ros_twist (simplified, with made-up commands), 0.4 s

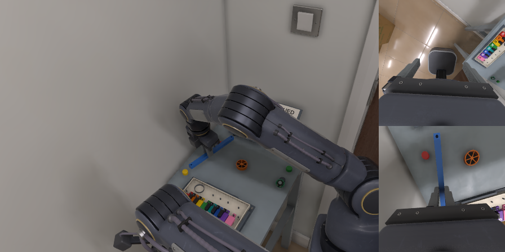R 462 -466 68, -10 -12 -99, -74 67 -1, 13. L 444 38 264, 0 0 -100, 0 -100 0, 110. Base. Camera 324 285 901, 18 -71 -68, -98 -13 -12

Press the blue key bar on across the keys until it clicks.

right_twist: {linear: {x: -0.005, y: 0.218, z: 0.002}, angular: {x: 0.04, y: 0.03, z: -1.70}}
right_gripper: {position: 0.000}
left_twist: {linear: {x: 0.000, y: 0.000, z: 0.000}, angular: {x: 0.00, y: 0.00, z: 0.00}}
left_gripper: {position: 0.110}
cmd_vel: {linear: {x: 0.000, y: 0.000}, angular: {z: 0.000}}
